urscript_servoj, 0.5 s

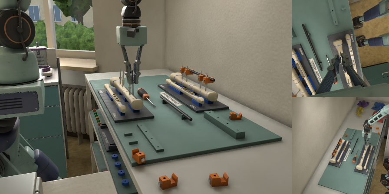R joints -32 16 -27 125 10 41 90, 404 52 141, 1 0 -100, -100 3 -1, 11. Torso joints 348. Base. Camera 131 -843 357, 32 90 -29, 94 -34 0
servoj([-0.5626, 0.2723, -0.4691, 2.1823, 0.1812, 0.7183, 1.5756])
rq_move(236)
set_torso([0.348])
set_base([0.000, 0.000, 0.0000])

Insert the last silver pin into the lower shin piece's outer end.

servoj([-0.5449, 0.2922, -0.4573, 2.1948, 0.2098, 0.6855, 1.5457])
rq_move(244)
